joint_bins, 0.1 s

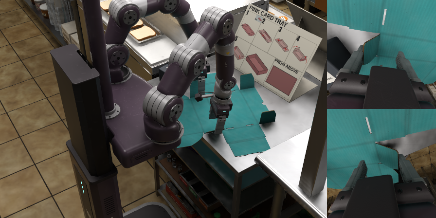R joints -16 47 3 123 32 13 4, 353 -76 59, -10 9 -99, -32 -94 -6, 76. L joints -3 24 51 80 8 26 -23, 430 159 58, -1 -6 -100, -32 -94 6, 76. Torso joints 757. Base. Camera -469 -1185 1287, 36 68 -64, 86 -50 -4

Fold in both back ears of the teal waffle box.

125 128 126 126 125 131 134 205 124 126 128 130 129 129 131 206 128 128 128 128
